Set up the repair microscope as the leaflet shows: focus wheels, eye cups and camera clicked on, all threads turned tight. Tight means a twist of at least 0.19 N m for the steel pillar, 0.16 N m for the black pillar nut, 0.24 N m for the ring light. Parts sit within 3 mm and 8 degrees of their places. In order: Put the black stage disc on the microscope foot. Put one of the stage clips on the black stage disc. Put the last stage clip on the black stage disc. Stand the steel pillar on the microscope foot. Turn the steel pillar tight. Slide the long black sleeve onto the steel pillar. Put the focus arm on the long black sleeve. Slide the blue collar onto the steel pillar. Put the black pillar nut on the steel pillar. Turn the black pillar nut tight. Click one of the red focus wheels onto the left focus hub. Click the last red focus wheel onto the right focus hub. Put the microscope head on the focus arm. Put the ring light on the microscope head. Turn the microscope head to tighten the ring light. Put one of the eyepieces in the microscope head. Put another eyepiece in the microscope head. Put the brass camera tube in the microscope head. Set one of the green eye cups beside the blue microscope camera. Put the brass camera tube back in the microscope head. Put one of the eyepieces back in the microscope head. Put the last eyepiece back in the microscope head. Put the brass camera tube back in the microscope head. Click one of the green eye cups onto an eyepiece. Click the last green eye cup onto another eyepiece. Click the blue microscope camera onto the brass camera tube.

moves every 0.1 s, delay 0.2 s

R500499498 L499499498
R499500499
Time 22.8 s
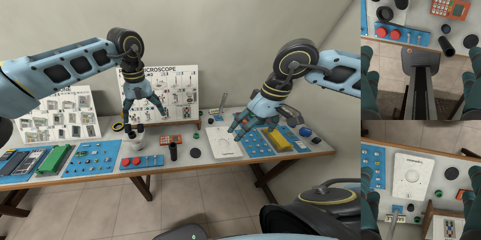C544 R562574317500600500404500472112t519434631i519566631m481566631r481434631e619530268 L469571336500600500596500528112t519566631i519434631m481434631r481566631e420528278 E483544

R499501500500498502500
R499503502500496505500 L499500499
R498505505499493508500
R495508507499489511500e506529507
R490512509499484514500e504538513
R481514511500478515500e501544521
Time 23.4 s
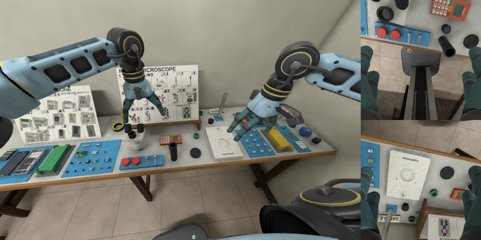C544 R561576319493600499406493466112t519434631i519566631m481566631r481434631e620534269 L469571336500600500596500528112t519566631i519434631m481434631r481566631e420528278 E483544

R471515513501472515500e494545529
R461515513503467514500e487545539
R451514512505462512500e478538545
R444510510507458508500e471522549
R441506508509456504500e465505551
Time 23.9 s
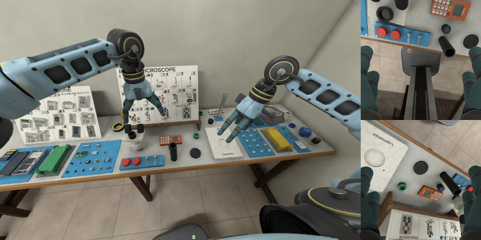C544 R550583325473596492430474433112t519434631i519566631m481566631r481434631e619552278 L469572336500600500596500528112t519566631i519434631m481434631r481566631e420529278 E483544

R442504505511455499500e460492550
R448502503512457495500e459482545
R456500502513460491500e459475537 Le501500500
R465499503513465489500e463470529 L500499498
R474499503513471489500e467469521
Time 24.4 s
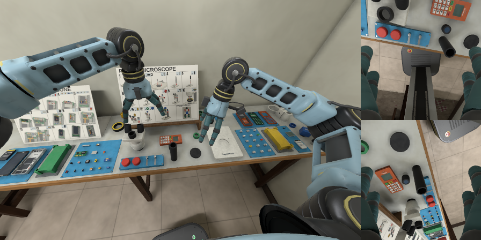C544 R526585328479597487489484402112t519434631i519566631m481566631r481434631e604555300 L469571336500600500596500528112t519566631i519434631m481434631r481566631e420528277 E483544

R482498504511477489500e474472514
R489498503508484491500e480479509
R494498502505490494500e488487505
hold
hold
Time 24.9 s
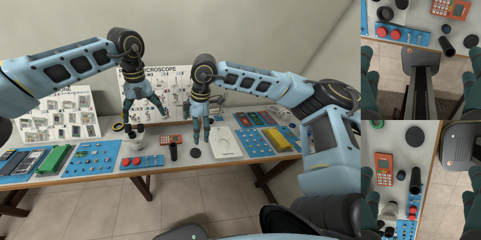C544 R517585330499600498526498403112t519434631i519566631m481566631r481434631e590543310 L469571336500600500596500528112t519566631i519434631m481434631r481566631e421528277 E483544

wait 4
R499499498
hold
hold
hold
E508503
E529511
E554519
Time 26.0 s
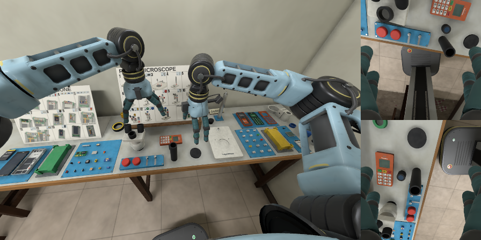C544 R516585331500600499528499404112t519434631i519566631m481566631r481434631e589541310 L469571336500600500596500528112t519566631i519434631m481434631r481566631e421528277 E483544

E566524
E556520
hold
hold
hold
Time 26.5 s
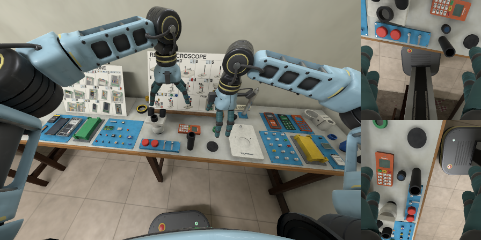C549 R540583325500600499504499400112t519434631i519566631m481566631r481434631e606540288 L496570342500600500600500504112t519566631i519434631m481434631r481566631e434526297 E497549

hold
hold
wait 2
L499487499
L499475499
L499466498
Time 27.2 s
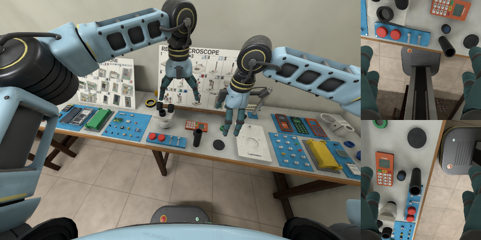C551 R545583323500600499499499400112t519434631i519566631m481566631r481434631e608539283 L501569342500600500600500499112t519566631i519434631m481434631r481566631e438526300 E500550

L499467498
L499477498
hold
hold
L499499499
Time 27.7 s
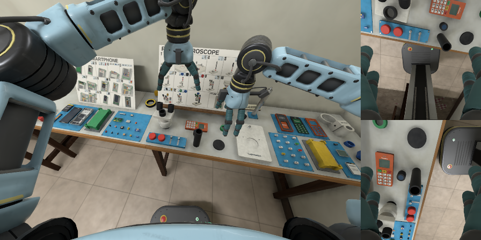C550 R545583323500600499499499400112t519434631i519566631m481566631r481434631e608539283 L501558342500600500600500499112t519566631i519434631m481434631r481566631e441522299 E500550

hold
B501500499
B506501489
B515502472
B524504455
R500501502500500500500 B528504448
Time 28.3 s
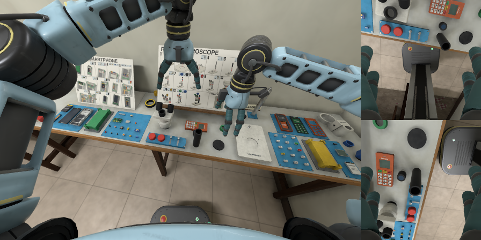C550 R545583324500600500499500400112t519434631i519566631m481566631r481434631e609539283 L501557342500600500600500499112t519566631i519434631m481434631r481566631e441521299 E500550

B526504451
B520503463
B510501481
hold
hold
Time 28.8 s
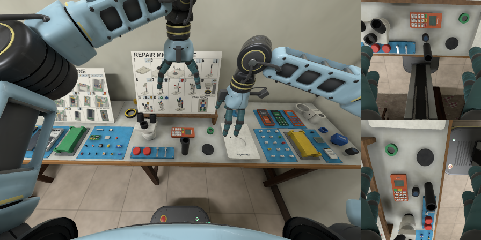C551 R545583323500600499499499400112t519434631i519566631m481566631r481434631e608539281 L501557342500600499600500499112t519566631i519434631m481434631r481566631e441521297 E500550

hold
hold
hold
hold
hold
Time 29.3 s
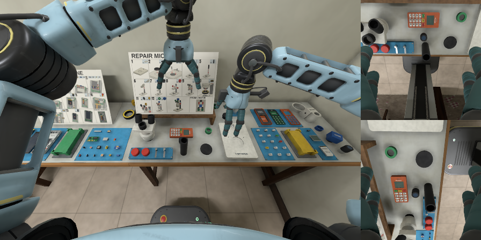C550 R545583323500600500499500400112t519434631i519566631m481566631r481434631e609539283 L501557342500600500600500499112t519566631i519434631m481434631r481566631e441521299 E500550

hold
hold
hold
R497509498t500503500i500497500m500497500r500503500
R494520497t500512500i500488500m500488500r500512500
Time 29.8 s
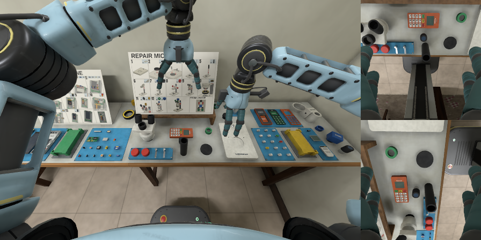C550 R545583323500600500499500400112t519434631i519566631m481566631r481434631e608539283 L501557342500600500600500499112t519566631i519434631m481434631r481566631e441521299 E500550

R489537495t500512500
R485550494t500511500i500489500m500489500r500511500
R483561493t500511499i500490499m500490499r500510499
R483565492t500511500i500489500m500489500r500511500
R484566493501500500500t500511500i500489500m500489500r500511500
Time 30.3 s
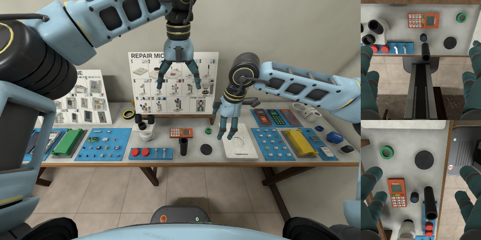C550 R542594322500600499499499400091t519447631i519554632m481554632r481446632e608543284 L501557342500600500600500499112t519566631i519434631m481434631r481566631e441521299 E500550

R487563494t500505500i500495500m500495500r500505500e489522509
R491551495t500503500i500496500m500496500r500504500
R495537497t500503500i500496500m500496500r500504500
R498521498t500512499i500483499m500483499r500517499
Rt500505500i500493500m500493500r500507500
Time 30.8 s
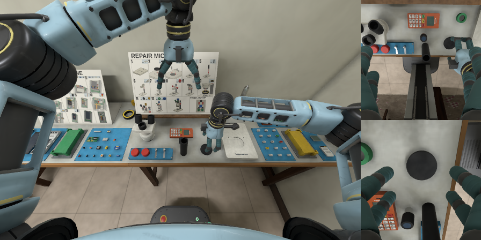C551 R535622320500600499499499400067t519460631i519542631m481542631r481458631e603554288 L501557342500600500600500499112t519566631i519434631m481434631r481566631e441521298 E500550

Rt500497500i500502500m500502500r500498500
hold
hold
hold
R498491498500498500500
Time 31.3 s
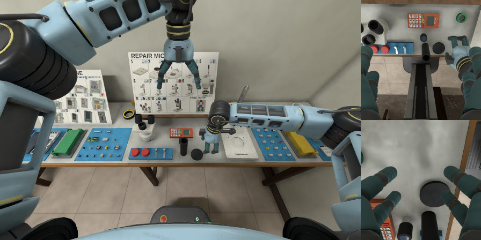C551 R535628320500600500499500400058t519463631i519537631m481537631r481463631e603556289 L501557342500600500600500499112t519566631i519434631m481434631r481566631e441521299 E500550

R496484497500494500500
R487484492500485500500
R479490487500475500500
R473499485500469500500
R473506485500468500500
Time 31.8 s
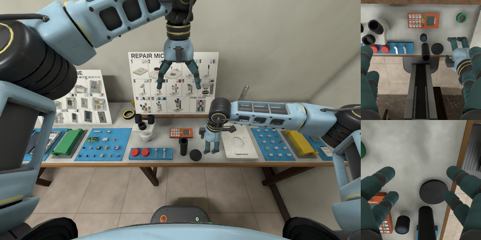C551 R534624319500600500506500400062t519461631i519539631m481539631r481461631e602554289 L501557342500600500600500499112t519566631i519434631m481434631r481566631e441521298 E500550

R479513488500474500500
R487515492500482500500
R494511495500491500500
R498506497500496500500
hold
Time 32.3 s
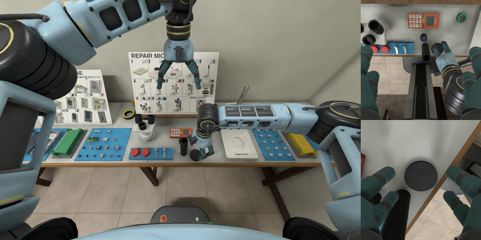C551 R524627314500600500546500411062t519461631i519539631m481539631r481461631e596556294 L501557342500600500600500499112t519566631i519434631m481434631r481566631e441521298 E500550

R499500499
hold
hold
R498501498
R496505497
R494511496
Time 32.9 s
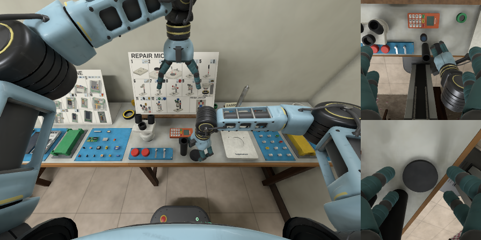C551 R523628313500600500550500413062t519461631i519539631m481539631r481461631e595557294 L501557342500600500600500499112t519566631i519434631m481434631r481566631e441521298 E500550

R494516496
R495518497
R496518498
R498514498501501500500
R499509498
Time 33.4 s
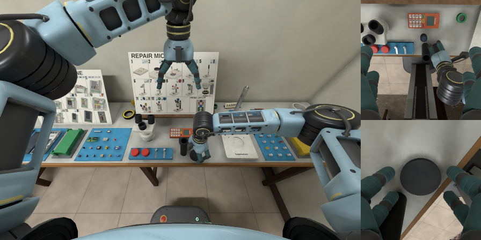C551 R521634312500600500550500413062t519461631i519539631m481539631r481461631e593559295 L501557342500600500600500499112t519566631i519434631m481434631r481566631e441521298 E500550

R500504499
R500502499
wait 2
Rt500505500i500495500m500495500r500505500
hold
Rt500505500
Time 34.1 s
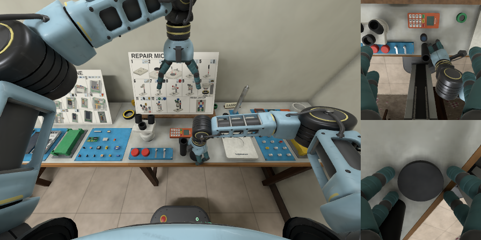C550 R521637312500600500549500413062t519461631i519539631m481539631r481461631e592562295 L501557342500600500600500499112t519566631i519434631m481434631r481566631e441521299 E500550

Rt500505500i500495500m500495500r500505500
Rt500505500i500495500m500495500r500505500
Rt500505500i500495500m500495500r500505500
Rt500505500i500495500m500495500r500505500
Rt500505500i500495500m500495500r500505500
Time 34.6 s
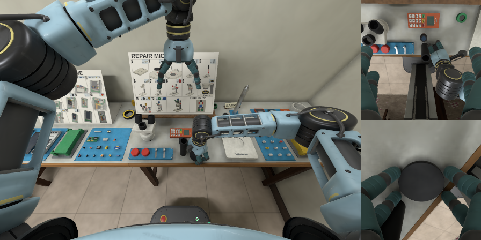C550 R521637312500600500549500413050t519469631i519535631m481535631r481465631e592562295 L501557342500600500600500499112t519566631i519434631m481434631r481566631e441521299 E500550

Rt500499500i500499500m500495500r500505500
Rt500499500m500499500r500505500
Rr500505500
Rr500506500
hold
Rt500502500i500498500m500498500r500502500
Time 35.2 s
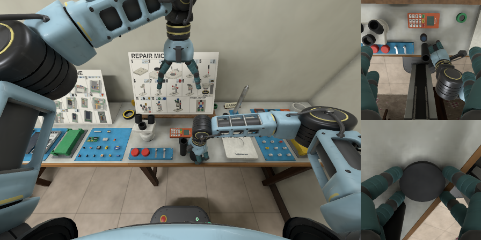C550 R521637312500600500549500413048t519470631i519534631m481534631r481470631e592561295 L501557342500600500600500499112t519566631i519434631m481434631r481566631e441521299 E500550

Rt500505499i500493499m500493499r500507498
Rt500506498i500490498m500490498r500510497
Rt500506498i500489498m500489498
Rt500505499i500490499m500490499
R500496499
R500486499
R503473500500501500500
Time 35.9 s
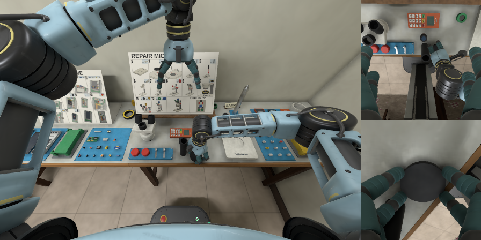C550 R521637312500600500549500413044t519473630i519533631m481532631r481473631e592562295 L501557342500600500600500499112t519566631i519434631m481434631r481566631e441521299 E500550

R510460502500503500500e512479496
R525458506500507500500e524478488
R544465512500512500500e537481477
R559477516500517500500e544486468
R568487518500520500500
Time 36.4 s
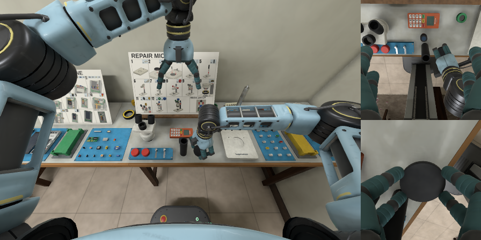C551 R526624313500600501544501410044t519472631i519533631m481532631r481473631e597556293 L501557342500600500600500499112t519566631i519434631m481434631r481566631e441521298 E500550

R570494518500522499500
R570499519500522499500
R568505518500521499500
R565512517500519499500
R553519514500515499500
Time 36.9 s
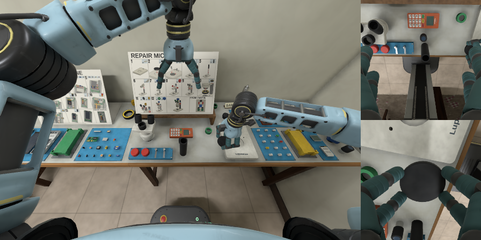C551 R556619322499600501515501401044t519472631i519532631m481532631r481473631e615552277 L501557342500600500600500499112t519566631i519434631m481434631r481566631e441521299 E500550

R534523509500510499500
R517521504
hold
R501504499
hold
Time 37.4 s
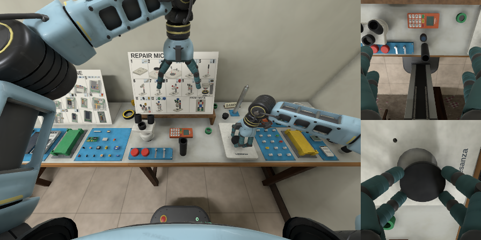C551 R573628326500600500497500400044t519472631i519532631m481532631r481473631e620554268 L501557342500600500600500499112t519566631i519434631m481434631r481566631e441521298 E500550

hold
hold
R500500500
R501500501
R503501502
R504503503
